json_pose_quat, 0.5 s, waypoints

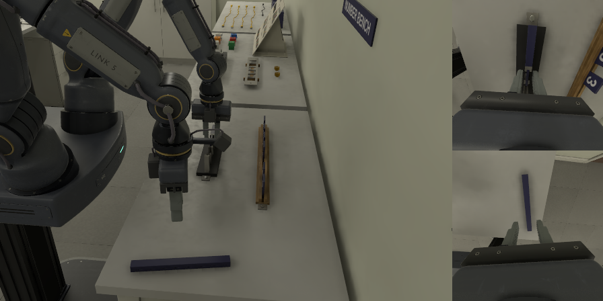R 408 -279 158, 0 0 -100, 18 -98 0, 38. L 417 176 60, -1 0 -100, 100 0 -1, 20. Base. Camera 547 -859 628, -7 86 -50, 100 9 2
{"right": {"position": [0.408, -0.279, 0.158], "rotation": [0.001, -0.996, -0.090, -0.002], "gripper": 0.038}, "left": {"position": [0.417, 0.176, 0.060], "rotation": [0.002, -0.707, -0.707, 0.003], "gripper": 0.020}, "base": [0.000, 0.000, 0.000]}

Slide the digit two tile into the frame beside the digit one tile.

{"right": {"rotation": [0.002, -0.996, -0.087, -0.001]}, "left": {"position": [0.425, 0.167, 0.095]}}
